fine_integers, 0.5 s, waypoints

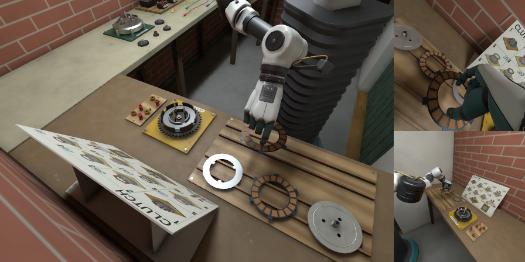R 423 -555 122, 0 0 -100, 77 -64 0, 28, tips 16 13 126, 21 78 126, 6 35 76, -9 33 67, -20 32 66. Base. Camera 720 -805 558, -63 14 -76, 28 96 -6
42301,-55547,12243,28466,13268,17,2805,1555,1308,12622,2136,7756,12584,559,3470,7588,-931,3287,6689,-1957,3232,6644,0,0,0

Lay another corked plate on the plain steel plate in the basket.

41140,-56979,12259,29181,11636,23,5905,1367,-818,12357,2105,9733,12454,559,3473,7583,-883,3297,6796,-1809,3263,6572,-2,-5,1
